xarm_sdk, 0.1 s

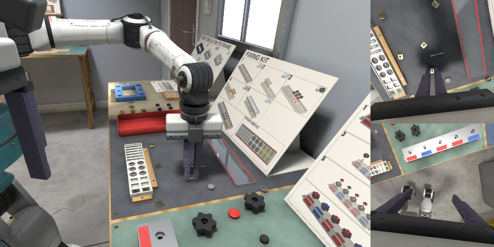R 342 -150 213, 0 0 -100, 0 -100 0, 128. L 512 202 15, 0 0 -100, 97 24 0, 11. Base. Camera 567 -304 412, -13 89 -44, 99 16 3
right.set_servo_cartesian([341.6, -149.7, 213.1, -179.9, 0.0, 0.0])
right.set_gripper_position(850)
left.set_servo_cartesian([511.8, 201.6, 15.4, 179.8, 0.1, 104.1])
left.set_gripper_position(76)
base.move(0.0, 0.0, 0.0)

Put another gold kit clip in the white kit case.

right.set_servo_cartesian([341.5, -149.7, 213.2, -179.9, 0.0, 0.0])
left.set_servo_cartesian([507.5, 199.5, 30.3, 179.8, 0.1, 101.3])
left.set_gripper_position(12)
base.move(-0.1, 0.0, 0.0)
